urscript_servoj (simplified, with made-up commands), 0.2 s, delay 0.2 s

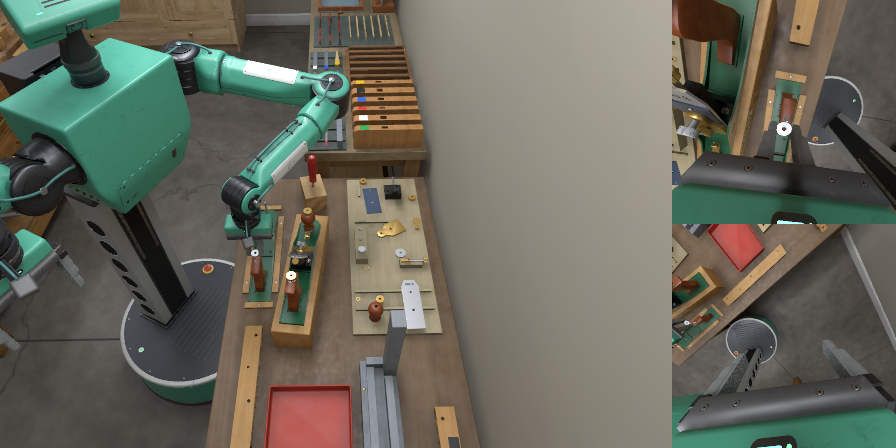R joints 13 118 10 118 126 -96 29, 376 -439 523, 0 0 -100, 0 -100 0, 110. L joints 84 19 -101 118 79 -81 37, 409 -3 175, 0 0 -100, -89 -46 0, 21. Torso joints 688. Base. Camera 931 -551 1116, -30 58 -76, 90 45 -1
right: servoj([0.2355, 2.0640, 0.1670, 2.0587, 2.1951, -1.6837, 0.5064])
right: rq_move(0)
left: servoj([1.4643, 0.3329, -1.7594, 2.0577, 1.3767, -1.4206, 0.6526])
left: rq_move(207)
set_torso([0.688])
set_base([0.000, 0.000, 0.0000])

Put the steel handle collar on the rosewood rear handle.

right: servoj([0.2359, 2.0640, 0.1675, 2.0576, 2.1960, -1.6845, 0.5056])
left: servoj([1.4406, 0.3174, -1.7833, 2.0490, 1.3434, -1.4010, 0.6673])
left: rq_move(221)
set_torso([0.687])
set_base([0.000, 0.000, -0.0005])
